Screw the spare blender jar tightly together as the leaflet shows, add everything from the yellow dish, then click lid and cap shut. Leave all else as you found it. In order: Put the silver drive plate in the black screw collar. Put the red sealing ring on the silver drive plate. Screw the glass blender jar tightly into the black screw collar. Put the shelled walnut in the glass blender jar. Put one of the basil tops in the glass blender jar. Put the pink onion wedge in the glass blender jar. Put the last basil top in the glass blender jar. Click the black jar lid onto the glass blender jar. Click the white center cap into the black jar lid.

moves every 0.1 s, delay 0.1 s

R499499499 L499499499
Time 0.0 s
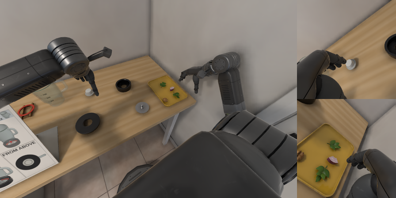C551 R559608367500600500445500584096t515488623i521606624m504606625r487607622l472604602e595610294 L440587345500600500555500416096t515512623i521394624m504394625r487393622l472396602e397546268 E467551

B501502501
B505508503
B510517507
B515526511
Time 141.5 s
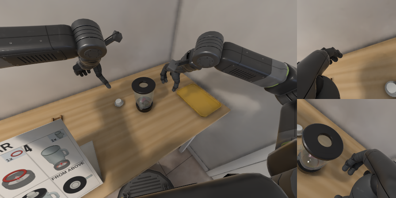C549 R520581349500600500452500588050t515514625i524579626m506579626r490540566l479539560e607553312 L442576346502600503579501438096t516527614i521379614m504379616r488378612l472384594e394524286 E490549

R435485509501510500500 L431496486499498501500
R434495509501510500500 L432496486499498500500e461511455
R434503509501510500500 L432496486499498500500e465511453
R438513508500510500500 L433495486499498501500e472511456
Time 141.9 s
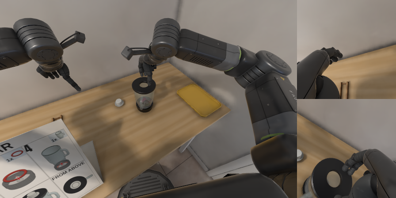C549 R494578354500600500465500594050t515514625i524579626m506579626r490540566l479539560e580548326 L414575341502600502580500440096t516527614i521379614m504379616r488378612l472384594e379528268 E490549

R440522508500510500500 L433494486e476512456
R445532508501510500500 L437494487500498501500
R451541508501510501500 L442494488499498501500
R459546507501510501500e454521497 L452494490
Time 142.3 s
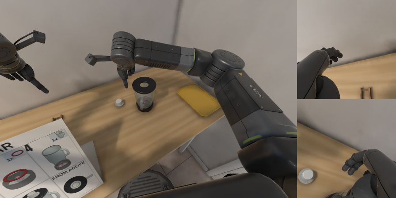C549 R471589357501600499479501598050t515514625i524579626m506579626r490540566l479539560e555553329 L387573336501600500582500442096t516527614i521379614m504379616r488378612l472384594e371533252 E490549

R469547506501510501500e461520495 L464494492500499501500
R477541503501508501500 L478495494500499501500
R485533502500506501500 L491498497
R491520501
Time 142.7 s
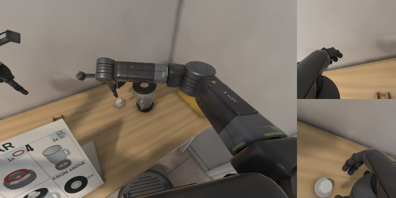C549 R460607359500600500491500600050t515514625i524579626m506579626r490540566l479539560e542560327 L376572334500600500582500443096t516527614i521379614m504379616r488378612l472384594e369535246 E490549

R497509501501502500500
L502498499
R502499499500500500500
hold
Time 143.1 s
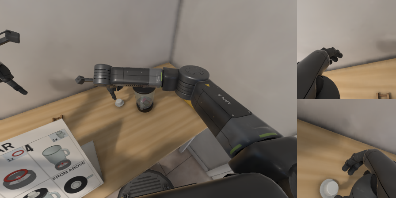C549 R458609360500600500493500600050t515514625i524579626m506579626r490540566l479539560e540562327 L376572334500600500582500443096t516527614i521379614m504379616r488378612l472384594e369535246 E490549

hold
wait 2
R503499500 L503498500
R504498500
hold
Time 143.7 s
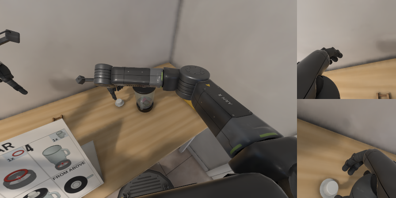C549 R459609360500600500492500600050t515514625i524579626m506579626r490540566l479539560e541562327 L377572334500600500582500443096t516527614i521379614m504379616r488378612l472384594e369535247 E490549

hold
R501499499
hold
R501507499
R502516500
